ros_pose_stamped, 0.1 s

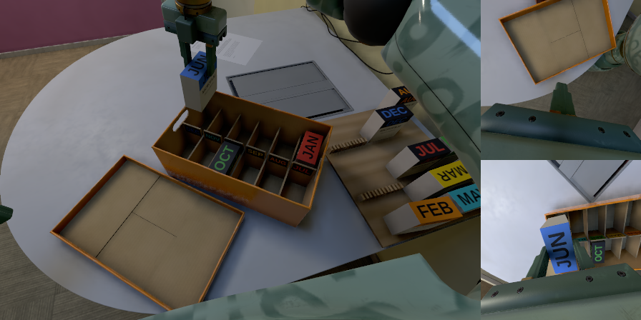R 615 -10 248, 5 8 -100, -53 -85 -9, 45. L 339 325 224, -8 -24 -97, -95 -27 14, 0. Base. Head -11 57. Camera 162 -13 543, 53 -11 -84, -20 -98 0
right_pose: {position: {x: 0.6152, y: -0.0101, z: 0.2475}, orientation: {x: -0.960, y: 0.275, z: -0.014, w: 0.043}}
right_gripper: {position: 0.0452}
left_pose: {position: {x: 0.3387, y: 0.3254, z: 0.2241}, orientation: {x: 0.795, y: -0.592, z: 0.042, w: 0.122}}
left_gripper: {position: 0.0000}
base: {forward: 0.0000, left: 0.0000, turn_left: 0.000}
head: {pan: -0.199, tilt: 1.001}

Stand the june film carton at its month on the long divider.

right_pose: {position: {x: 0.6174, y: -0.0022, z: 0.2480}, orientation: {x: -0.954, y: 0.298, z: -0.014, w: 0.045}}
right_gripper: {position: 0.0422}
left_pose: {position: {x: 0.3385, y: 0.3251, z: 0.2243}, orientation: {x: 0.795, y: -0.592, z: 0.043, w: 0.122}}
